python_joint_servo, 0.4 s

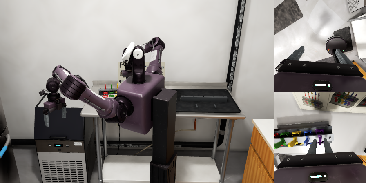R joints -23 125 -4 90 -59 32 -19, 427 -496 166, 0 -3 -100, -83 -56 2, 24. L joints -16 138 31 115 -79 39 133, 413 356 279, 0 6 -100, -9 -99 -6, 110. Torso joints 808. Base. Camera -601 1302 1067, 43 -80 -42, -88 -47 0
right.servo_j([-0.398, 2.178, -0.067, 1.568, -1.032, 0.559, -0.339])
right.gripper.move(0.024)
left.servo_j([-0.279, 2.403, 0.540, 2.000, -1.381, 0.689, 2.316])
left.gripper.move(0.110)
torso.move(0.808)
base.move(0.000, 0.000, 0.000)

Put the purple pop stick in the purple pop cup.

right.servo_j([-0.295, 2.265, -0.084, 1.516, -1.138, 0.706, -0.418])
right.gripper.move(0.064)
left.servo_j([-0.283, 2.405, 0.543, 2.000, -1.378, 0.691, 2.316])
